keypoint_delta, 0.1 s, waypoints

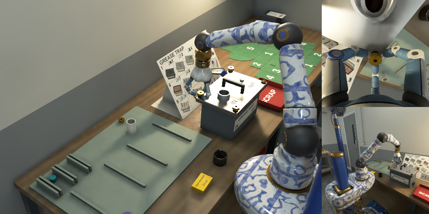R 162 879 1295, 0 100 0, -59 0 -81, 37, tips 0 -27 132, 23 13 132, -23 13 132. Base. Camera 1057, 0 59 81, 100 1 0

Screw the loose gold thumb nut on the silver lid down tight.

R500500500454500505545500494t500500500i500500499m500500499 B500499500
